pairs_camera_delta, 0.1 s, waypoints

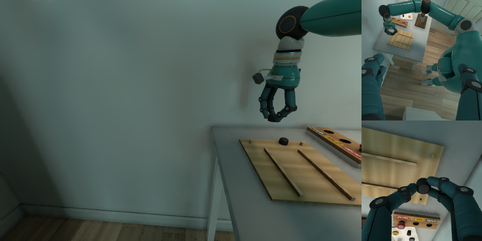R 285 -15 448, 7 91 42, -18 -40 90, 15, tips 0 -16 143, 12 17 145, -12 17 146. L -125 -368 16, 69 68 24, 9 25 -96, 126, tips 0 75 145, 12 -74 147, -12 -74 147. Base. Head -9 24. Camera 1052, 0 -91 -41

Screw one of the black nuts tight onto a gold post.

R: position x=-12 y=-37 z=-24 rotation rx=+0.0 ry=-5.4 rz=-5.1 grip=-14 thumb thumb_x=+0 thumb_y=+24 thumb_z=-12 index index_x=+0 index_y=-20 index_z=-9 middle middle_x=+0 middle_y=-21 middle_z=-9 | L: position x=+0 y=+0 z=+0 rotation rx=+0.1 ry=+0.5 rz=-0.1 | base forward=+0 left=+0 turn_left=+0.0 | head pan=-0.3 tilt=+0.0
